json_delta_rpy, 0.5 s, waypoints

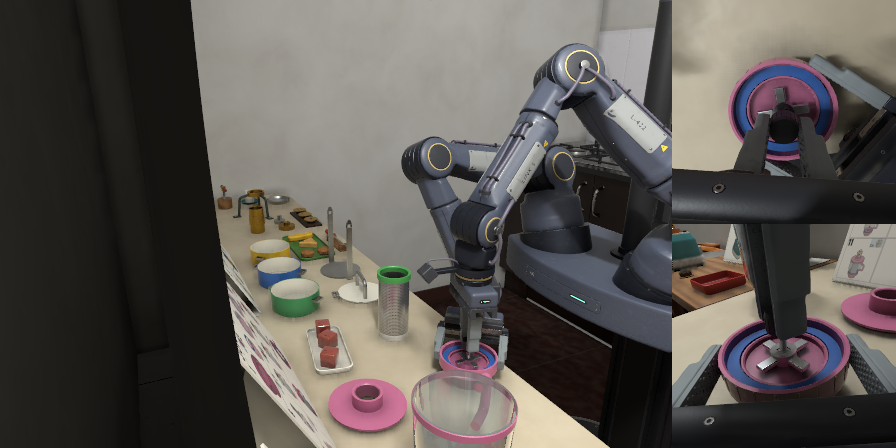R 453 87 44, 62 77 -14, 78 -63 0, 103. L 457 92 82, 0 0 -100, -23 -97 0, 24. Base. Camera 937 769 572, -30 -90 -31, -94 33 -3

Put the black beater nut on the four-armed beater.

{"right": {"position": {"x": -0.2, "y": 0.0, "z": -0.1}, "rotation": {"roll": -0.1, "pitch": 0.0, "yaw": 0.0}, "grip": 0.86}, "left": {"position": {"x": -0.4, "y": 0.8, "z": -13.6}, "grip": 0.00}, "base": {"forward": -0.1, "left": 0.2, "turn_left": 0.0}}
